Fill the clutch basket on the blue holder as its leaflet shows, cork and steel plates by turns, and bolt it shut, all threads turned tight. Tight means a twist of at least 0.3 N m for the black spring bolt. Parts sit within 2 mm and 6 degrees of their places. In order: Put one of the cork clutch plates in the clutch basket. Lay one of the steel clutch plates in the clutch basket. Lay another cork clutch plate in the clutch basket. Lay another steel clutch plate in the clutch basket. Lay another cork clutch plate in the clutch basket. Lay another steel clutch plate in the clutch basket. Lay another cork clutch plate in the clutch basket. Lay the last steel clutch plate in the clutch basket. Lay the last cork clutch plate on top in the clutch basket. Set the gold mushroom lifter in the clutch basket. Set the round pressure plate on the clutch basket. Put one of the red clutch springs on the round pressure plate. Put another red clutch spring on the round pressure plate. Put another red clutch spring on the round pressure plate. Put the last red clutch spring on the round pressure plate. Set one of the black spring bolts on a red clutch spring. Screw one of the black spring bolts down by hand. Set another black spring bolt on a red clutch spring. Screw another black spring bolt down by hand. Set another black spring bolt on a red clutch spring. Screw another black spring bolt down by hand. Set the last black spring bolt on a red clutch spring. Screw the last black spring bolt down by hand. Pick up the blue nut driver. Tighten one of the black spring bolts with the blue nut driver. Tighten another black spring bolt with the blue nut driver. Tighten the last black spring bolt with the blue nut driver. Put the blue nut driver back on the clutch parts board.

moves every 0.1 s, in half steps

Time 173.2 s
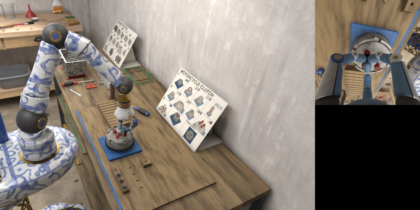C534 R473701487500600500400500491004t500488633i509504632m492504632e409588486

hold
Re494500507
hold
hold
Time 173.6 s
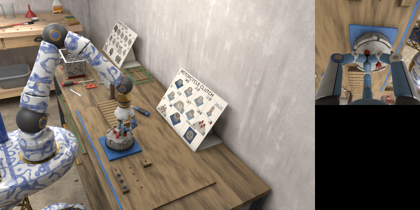C534 R473701488500600500400500496004t500488633i509504632m492504632e408589489

hold
R498496500t500510492i487493490m512493490
R498498500t500502499i498499499m502499499e496504507
R498500500t500499500i501500500m499500500
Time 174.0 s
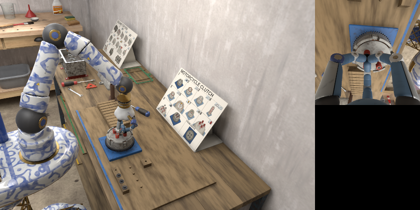C534 R473701488500600500400500496004t500488634i509504632m492504632e408590490

R500500500500492500500t500498500i502501500m499501500
R500502500500454500500t500497500m498502500
R500502500500410500500t500497500i503502500m497502500
R500500498500390500500t500496500i503502500m496502500
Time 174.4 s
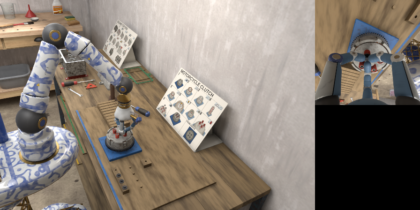C534 R473701488500600500411500455010t500485634i511505632m490506632e409589487

R500500498500386500500
R500500500500386500500t500499499i502502500
R502498500500386500500t500501499
R500498500500386500500m499501500
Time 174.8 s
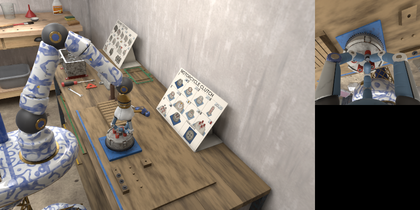C534 R473701488500600500464500407015t500483633i513507632m488507632e411586480

R500500500500386500500m499501501
R500500500500386500500
R500498500500384500500
R500498500500384500500
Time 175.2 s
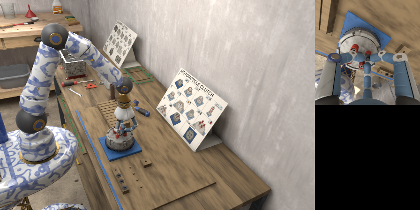C534 R473701488500600500555500416015t500484633i513507632m487508633e413585475

R500500498500386500500
R500500498498386500500
R500500500498386500500
R500500500500386502500i500500501
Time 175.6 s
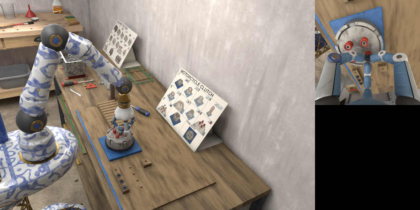C534 R473701487500600500599500484015t500484633i513507632m487508633e414584471

R500500500500386502500
R502498500500386500500
R500498500500386500500
R500500500500386500500
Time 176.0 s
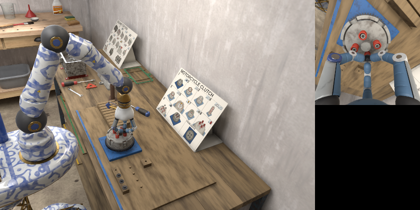C534 R473701487500600500578500563015t500484633i514507633m487508633e416584467

R500500500498386500500
R500500500498386500500
R500500500498386501500
R500500500500386502500
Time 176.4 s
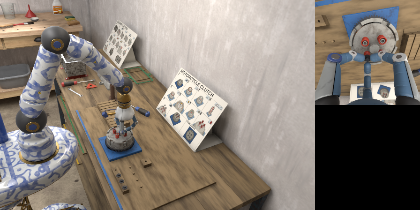C534 R473701488500600500506500600015t500484633i514507633m487508633e417584464

R500500500500384502500
R500500500500384500500
R500500500498386500500
R500500500498386500500
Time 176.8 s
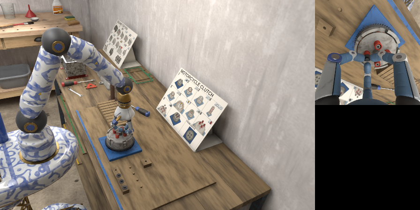C534 R473701488500600500437500578015t500484633i514507633m487508633e419584461

R500498500500386500500
R500498498500386500500
R500500498500394500500
R500500500500432500500
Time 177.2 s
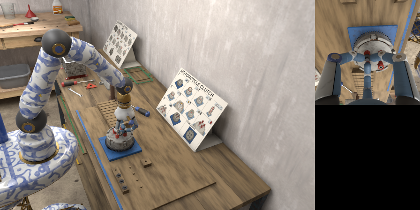C534 R473701487500600500400500508015t500484633i514507633m487508633e420584458

R500500500500474500500
hold
hold
Rt500503500i497499500m503499500
Rt500505500i495497500m505497500
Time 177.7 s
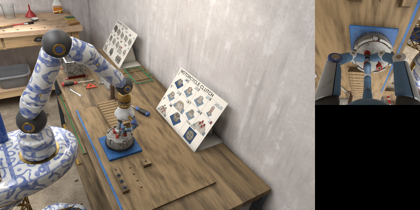C534 R473701487500600500400500496014t500485632i513507633m487508633e420584457

Rt500505500
Rt500505500i495497499m505497499
Rt500499500i495497500m505497500
Rt500502498i496498497m504498497
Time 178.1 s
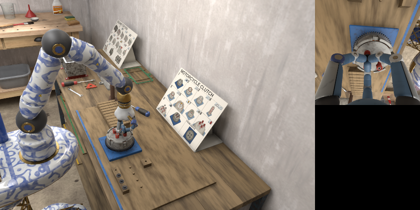C534 R473701487500600500400500496005t500488633i509505634m491505634e420584457

R500500500500508500500t500503497i495497496m505497496
R500502500500546500500
R500502500500588500500
R500500500500610500500t500504498i494497496m505497496
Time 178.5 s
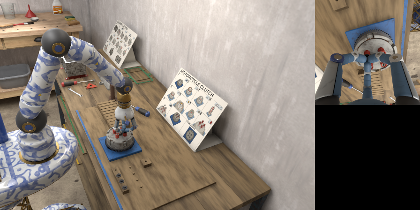C534 R473701488500600500407500538005t500488632i508504633m492505633e420584458

R500500500500614500500t500505497i494497495m506496495
R500500500502614500500i493496495m507496495
R500500500502614499500
R500500498500616500500t500506496i492495493m508495493
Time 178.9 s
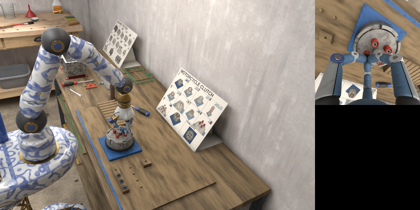C534 R473701488500600500456500590004t500489632i508505633m491505633e418584461

R499502498500616500500
R499502498500614500500t500507495i491494492m510494492
R498500500502614500500
R498500500502616500500t500508495i489493492m511493491e491500520
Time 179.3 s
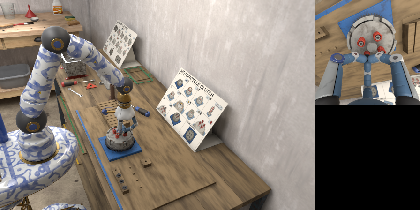C534 R473701488500600500547500588004t500489632i508505633m491505633e417584464

R498500500500614500500t500508494i489493491m512492490
R498500500500614500500
R498502500502614500500t500509493i488492489m513491488
R496502499502616500500
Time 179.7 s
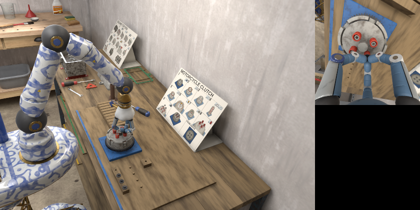C534 R474701488500600500597500524004t500489632i508505633m491506633e416584468

R496500499500616500500t500510492i486491488m514491487
R496500499500614500500
R496500499500614500500t500511492i485490487m516490486
R496502499500614500500
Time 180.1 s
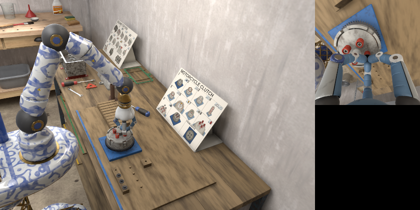C534 R474701487500600500583500444004t500490632i508505633m491506633e414585472

R496502501500614500500t500512491i484490485m517489485
R496502501500614500500
R496502501500614500500t500513490i483489484m518489483
R496502501500616500500t500513489i482489483m518488482
